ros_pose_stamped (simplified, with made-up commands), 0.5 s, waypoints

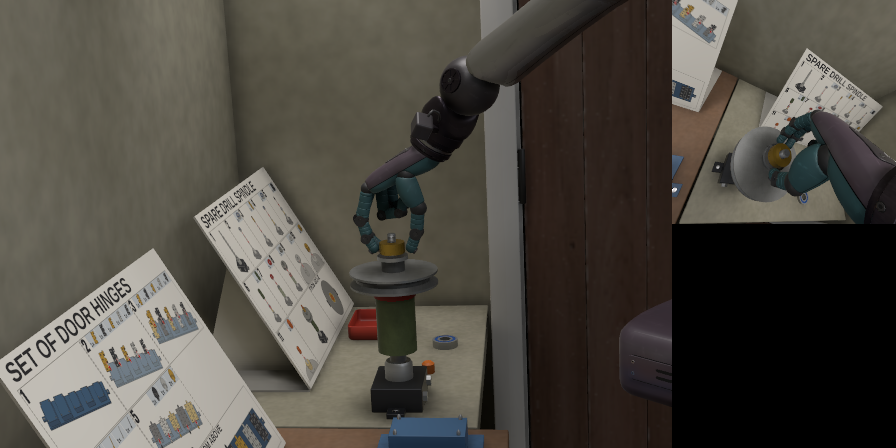R 493 184 227, -1 0 -100, 90 44 -1, 37, tips 15 21 124, 24 73 125, 7 73 125, -10 40 66, -21 39 59. Base. Camera -563 1080 559, 78 -59 -21, -61 -79 -7
pose: {position: {x: 0.4930, y: 0.1842, z: 0.2272}, orientation: {x: -0.531, y: -0.847, z: 0.003, w: 0.005}}
gripper: {position: 0.0370}
thumb: {thumb_x: 0.0153, thumb_y: 0.0207, thumb_z: 0.1241}
index: {index_x: 0.0240, index_y: 0.0726, index_z: 0.1253}
middle: {middle_x: 0.0067, middle_y: 0.0729, middle_z: 0.1252}
ring: {ring_x: -0.0101, ring_y: 0.0401, ring_z: 0.0658}
little: {little_x: -0.0215, little_y: 0.0393, little_z: 0.0595}
base: {forward: 0.0000, left: 0.0000, turn_left: 0.000}

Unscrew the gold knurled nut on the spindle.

pose: {position: {x: 0.4941, y: 0.1855, z: 0.2274}, orientation: {x: -0.773, y: -0.634, z: 0.003, w: -0.001}}
gripper: {position: 0.0371}
thumb: {thumb_x: 0.0154, thumb_y: 0.0205, thumb_z: 0.1241}
index: {index_x: 0.0233, index_y: 0.0720, index_z: 0.1253}
middle: {middle_x: 0.0068, middle_y: 0.0723, middle_z: 0.1251}
ring: {ring_x: -0.0102, ring_y: 0.0407, ring_z: 0.0657}
little: {little_x: -0.0211, little_y: 0.0396, little_z: 0.0586}
base: {forward: 0.0000, left: 0.0001, turn_left: 0.000}
